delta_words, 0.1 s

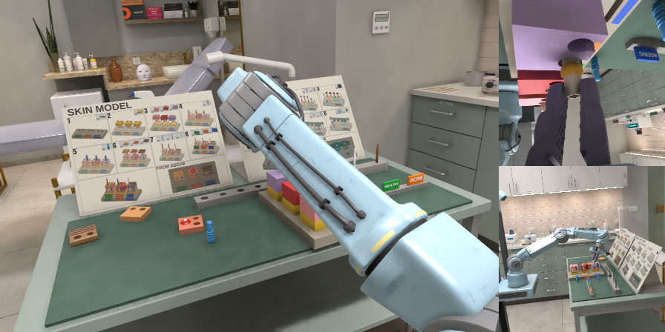R 74 286 803, 44 84 -32, 59 -1 81, 12. Camera 409, -2 34 94, 100 7 0

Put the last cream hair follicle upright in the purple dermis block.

R left 1 down 6 close 5
